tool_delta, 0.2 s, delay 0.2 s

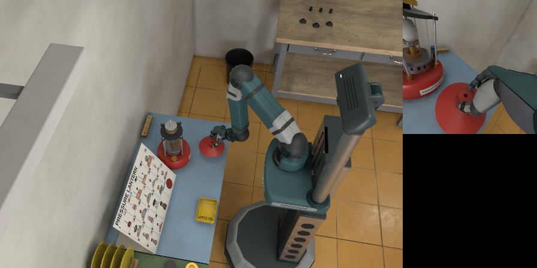R 54 1657 1132, -40 91 -12, -28 0 96, 20, tips 15 23 124, 16 70 125, 6 45 63. Base. Camera 1763, 0 81 58, 100 0 0

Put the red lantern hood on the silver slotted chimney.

R559518424501500498485t502514497i502486497m500500500 B500500500
